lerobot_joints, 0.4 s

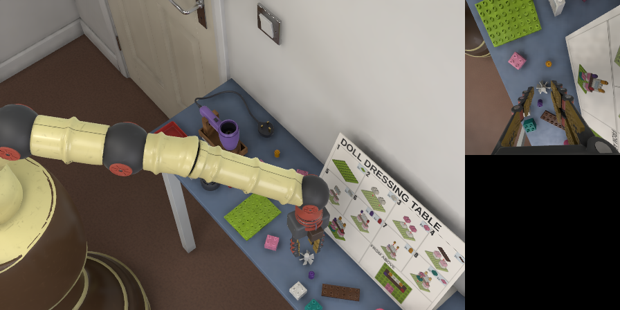R joints 63 51 38 26 -1 64 60, 386 -711 864, -1 -1 -100, 84 -54 0, 40. Torso joints 252. Base. Camera -242 -983 2392, 42 32 -85, 54 -84 -5
{"j1.pos": 63.2, "j2.pos": 50.7, "j3.pos": 38.5, "j4.pos": 26.2, "j5.pos": -0.6, "j6.pos": 64.3, "j7.pos": 60.0, "grip.pos": 30, "t1.pos": 251.6, "forward.pos": 0.0, "left.pos": 0.0, "turn_left.pos": 0.0}

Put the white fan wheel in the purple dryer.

{"j1.pos": 63.6, "j2.pos": 52.3, "j3.pos": 37.2, "j4.pos": 25.1, "j5.pos": -0.6, "j6.pos": 65.0, "j7.pos": 59.5, "grip.pos": 30, "t1.pos": 251.5, "forward.pos": -0.1, "left.pos": 0.3, "turn_left.pos": 0.0}
